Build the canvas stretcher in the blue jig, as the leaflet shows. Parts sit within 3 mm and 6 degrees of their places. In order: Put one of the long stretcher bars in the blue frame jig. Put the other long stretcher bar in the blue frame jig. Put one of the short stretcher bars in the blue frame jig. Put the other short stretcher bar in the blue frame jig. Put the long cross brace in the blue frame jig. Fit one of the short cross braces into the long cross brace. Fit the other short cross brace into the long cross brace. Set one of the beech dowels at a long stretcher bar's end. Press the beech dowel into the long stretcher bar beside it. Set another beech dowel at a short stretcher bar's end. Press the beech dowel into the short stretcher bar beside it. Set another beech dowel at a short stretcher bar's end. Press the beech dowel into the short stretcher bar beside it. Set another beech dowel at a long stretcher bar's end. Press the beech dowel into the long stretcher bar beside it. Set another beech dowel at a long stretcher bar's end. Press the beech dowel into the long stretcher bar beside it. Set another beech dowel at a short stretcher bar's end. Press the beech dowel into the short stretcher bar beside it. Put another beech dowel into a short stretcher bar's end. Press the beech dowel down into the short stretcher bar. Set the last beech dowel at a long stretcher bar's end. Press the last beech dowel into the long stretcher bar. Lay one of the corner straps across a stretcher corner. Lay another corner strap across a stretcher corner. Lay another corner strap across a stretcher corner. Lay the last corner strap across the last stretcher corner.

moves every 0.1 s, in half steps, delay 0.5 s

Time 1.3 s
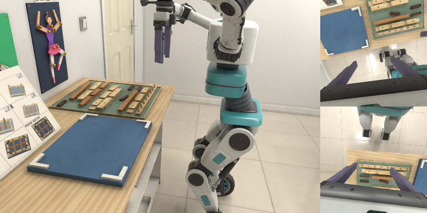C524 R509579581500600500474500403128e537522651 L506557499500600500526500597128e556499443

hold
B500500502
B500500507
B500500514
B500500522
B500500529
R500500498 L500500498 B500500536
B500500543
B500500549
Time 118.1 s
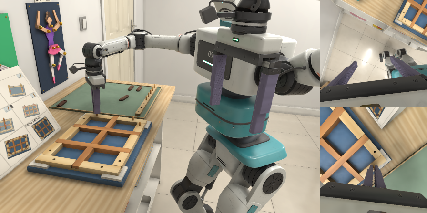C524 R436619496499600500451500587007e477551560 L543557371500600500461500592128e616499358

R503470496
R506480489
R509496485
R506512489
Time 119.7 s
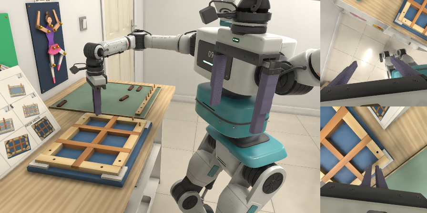C524 R438619493499600500451500587014e477551559 L543557371500600500461500592128e616499358

R506498511
R523482530
R542468552500500498505
R555476570
R563492582
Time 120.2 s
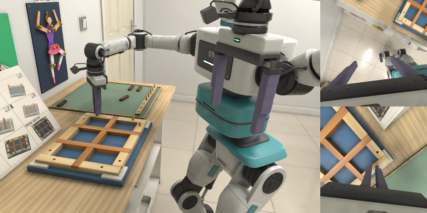C524 R438619493498600500451499587014e477551559 L544557370500600500461500592128e616499358

R567500584
R569500584
R569500584
R567500586
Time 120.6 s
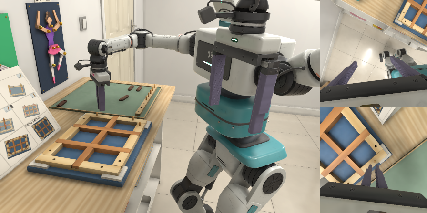C524 R442615500500600500451500587014e480550565 L543557371500600500461500592128e616499358

R567502586
R567502584
R567500584e614494545
R567500582e620500534 Le500504500
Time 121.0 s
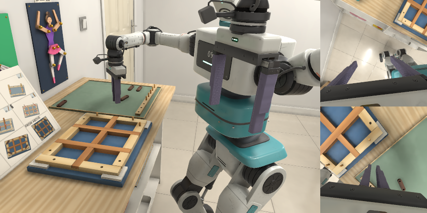C524 R457614518499600500451500587019e495549583 L543557371500600500461500592128e616499358

R561506575e611500525
R550512565
R535520544
R520526524
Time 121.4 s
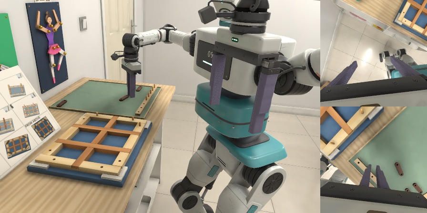C524 R471614537500600500451500587019e517547597 L543557371500600500461500592128e616499358

R508518512
hold
hold
hold
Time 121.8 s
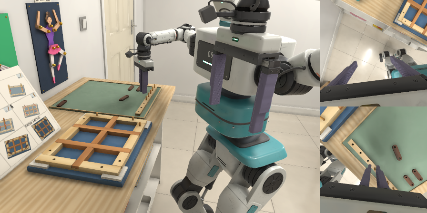C524 R485616553500600500451500587019e542546602 L543557371500600500461500592128e616499358

hold
R498510498
R500520498
R500526500
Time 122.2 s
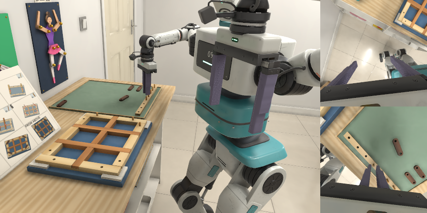C524 R487619557500600500451500587019e547546602 L543557371500600500461500592128e616499358

R500526500
R500518500
R500510500
hold
hold
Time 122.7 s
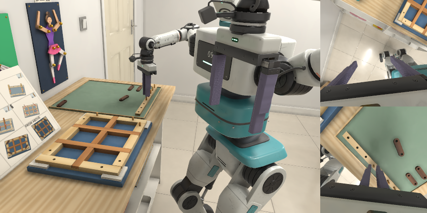C524 R487622556500600500451500587019e546545602 L543557371500600500461500592128e616499358

R500500500500500502481
hold
hold
hold
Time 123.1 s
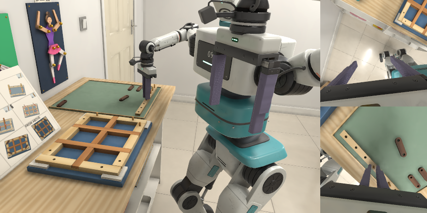C524 R487625556500600500451500587019e545545602 L543557371500600500461500592128e616499358

hold
hold
hold
hold
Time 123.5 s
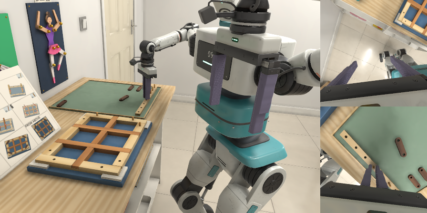C524 R487625556499600500451500587007e546545602 L543557371500600500461500592128e616499358

R500482500
R498462498e504512501
R490444488500498498500
R478436476500496498500
R459446457500494498500
R443462440500494500500
R435482428500492500500
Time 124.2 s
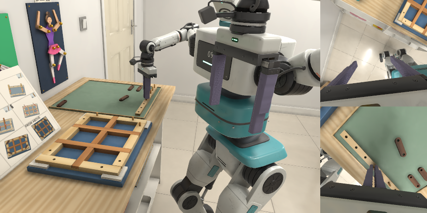C524 R487624556499600500451499587007e546545602 L543557371500600500461500592128e616499358

R431496426500492500500
R429500425498492502500
R429500425498492502500
R431500426500492502500
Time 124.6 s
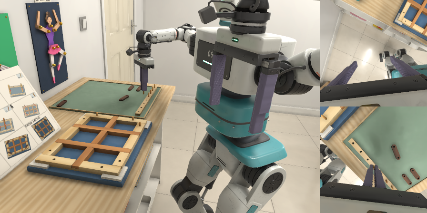C524 R482611551500600500449500586007e537547602 L543557371500600500461500592128e616499358

R431500426500492502500
R431500426500492502500
R431500426500492502500e426498431
R431500426500492502500e435496430
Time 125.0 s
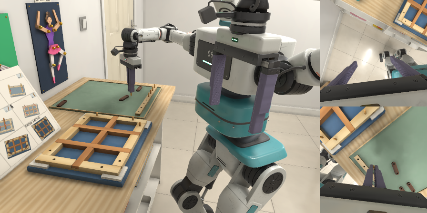C524 R467609535501600500444500583007e513547595 L543557371500600500461500592128e616499358

R429500425500492502500e440498423
R429500425500492502500e446500420
R431500428500492502500e451498419
R440508435500494502500e464500425
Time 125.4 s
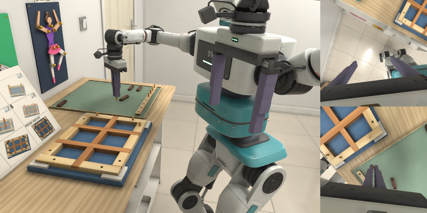C524 R450609516501600500438500578007e489548577 L543557371500600500461500592128e616499358

R448518447500494502500
R465528466
R483530483498496502500
R495518495
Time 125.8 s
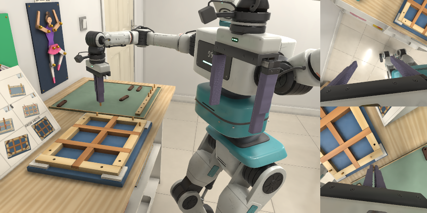C524 R437609502501600500434500575007e479548563 L543557371500600500461500592128e616499358

R498506500
hold
hold
hold
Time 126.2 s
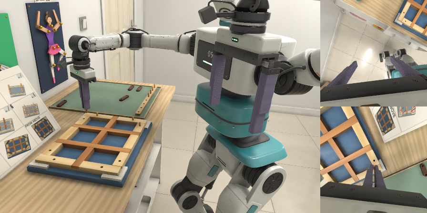C524 R426613490501600501431500572007e472549548 L543557371500600500461500592128e616499358

R494502497
R489506490
R491510490
R496512497
R500514502
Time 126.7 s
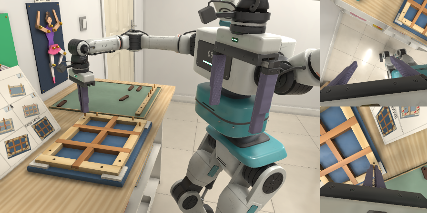C524 R425615489500600500430500571007e472550548 L543557371500600500461500592128e616499358

R502516502
R500512500
R500504500
hold
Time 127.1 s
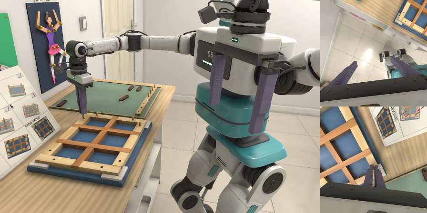C524 R424616488500600500430500572007e472550546 L543557371500600500461500592128e616499358

hold
R500512502
R500520502500500500510
R502516502502500500507
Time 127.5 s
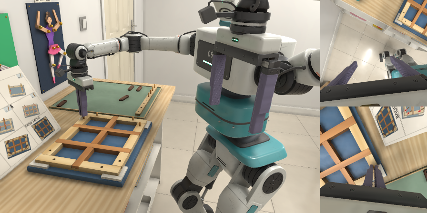C524 R424619488500600500430500572007e472551546 L543557371500600500461500592128e616499358

R502512502
hold
hold
hold
R500496498
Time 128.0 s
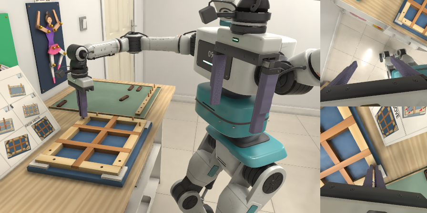C524 R424620488499600499430500572007e472552546 L543557371500600500461500592128e616499358

R498484498
R498470498
R500466498
R503470496
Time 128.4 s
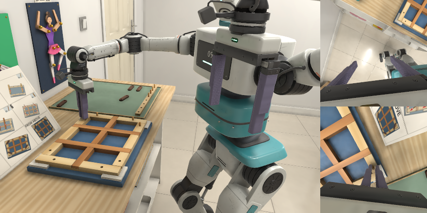C524 R424621488500600500430499571014e472552546 L543557371500600500461500592128e616499358

R510482491
R512494488
R508510491
R503520496
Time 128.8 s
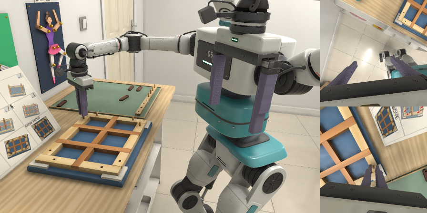C524 R424617488500600500430499572014e472551546 L543557371500600500461500592128e616499358

R500524500
R502522502
R501526504
R501534504
